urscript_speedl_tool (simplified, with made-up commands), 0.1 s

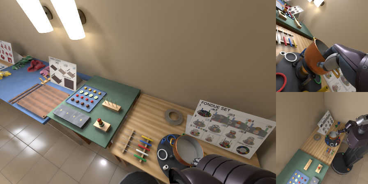R 291 648 81, -11 90 42, -25 -44 86, 0, tips 14 33 104, 18 44 106, 3 43 105, -10 45 102, -22 52 92. Base. Head -17 47. Camera 822, 0 73 68, 100 0 0

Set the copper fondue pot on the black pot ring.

speedl(in_tool([0.012, -0.011, 0.037, 0.06, -0.04, -0.06]), a=5)
rq_move(255)
set_thumb([-0.019, -0.002, 0.001])
set_index([0.000, 0.000, 0.000])
set_middle([0.000, 0.000, 0.000])
set_ring([0.000, 0.000, 0.000])
set_little([0.000, 0.000, 0.000])
set_base([0.000, 0.000, 0.00])
set_head([0.00, 0.00])
